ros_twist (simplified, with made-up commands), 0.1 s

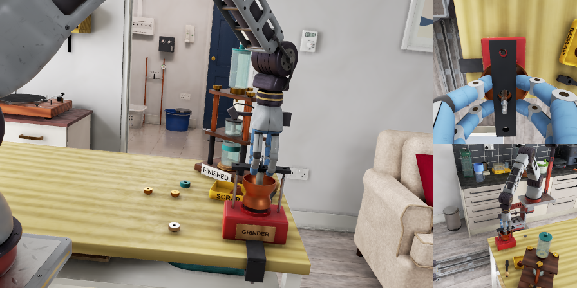R 644 -450 171, 1 -1 -100, 100 1 1, 24, tips 19 -20 146, 18 20 146, -18 20 146, -18 -20 146. Base. Camera -230 -342 454, 96 0 -26, 3 -100 10

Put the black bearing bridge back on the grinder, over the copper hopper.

twist: {linear: {x: 0.001, y: 0.002, z: -0.015}, angular: {x: 0.00, y: 0.00, z: 0.00}}
gripper: {position: 0.009}
thumb: {thumb_x: 0.000, thumb_y: 0.000, thumb_z: 0.000}
index: {index_x: 0.000, index_y: 0.000, index_z: 0.000}
middle: {middle_x: 0.000, middle_y: 0.000, middle_z: 0.000}
ring: {ring_x: 0.000, ring_y: 0.000, ring_z: 0.000}
cmd_vel: {linear: {x: 0.000, y: 0.000}, angular: {z: 0.00}}
